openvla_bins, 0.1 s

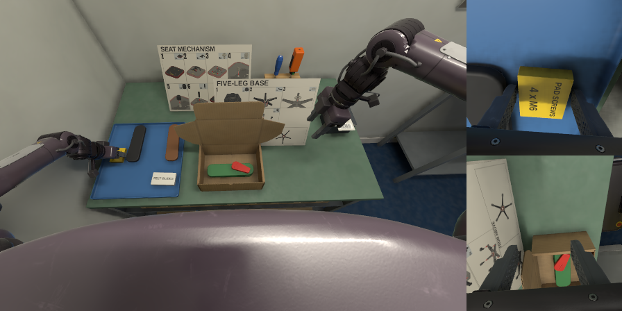R 266 -96 614, -20 45 87, 3 89 -46, 60. L -529 -1 842, 0 12 99, -100 0 0, 63. Base. Camera 1572, 0 -46 -89

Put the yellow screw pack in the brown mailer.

128 128 128 128 128 128 139 128 128 128 128 128 128 121 128 128 128
